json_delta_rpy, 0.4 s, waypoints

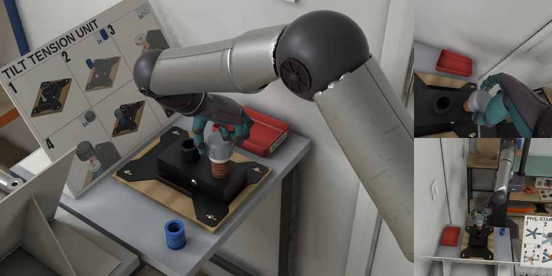R 603 -145 132, 1 0 -100, -37 -93 0, 60, tips 15 9 124, 24 85 125, 7 84 125, -10 41 66, -22 39 59. Camera 52 450 819, 54 -55 -64, -74 -67 -6

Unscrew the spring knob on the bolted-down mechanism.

{"arm": {"position": {"x": 0.2, "y": 0.2, "z": 0.3}, "rotation": {"roll": 0.0, "pitch": 0.2, "yaw": 1.2}, "grip": 0.51, "thumb": {"thumb_x": 0.0, "thumb_y": 8.5, "thumb_z": 0.0}, "index": {"index_x": 0.0, "index_y": -8.5, "index_z": 0.0}, "middle": {"middle_x": 0.0, "middle_y": -8.5, "middle_z": 0.0}, "ring": {"ring_x": 0.0, "ring_y": 0.0, "ring_z": 0.1}, "little": {"little_x": 0.3, "little_y": -0.4, "little_z": -0.9}}}
